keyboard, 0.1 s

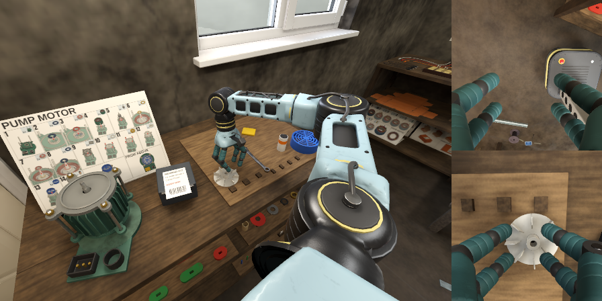R 19 480 491, 12 98 -18, -84 0 -55, 30, tips 19 -23 131, 19 23 131, -19 23 131, -19 -23 131. L -440 327 -256, 0 100 0, 59 0 80, 56, tips 19 36 131, 19 -36 131, -19 -37 131, -19 36 131. Base. Head -53 41. Camera 569, 0 65 76, 100 0 0

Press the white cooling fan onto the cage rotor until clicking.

R> a1 s2 x1 L> x1
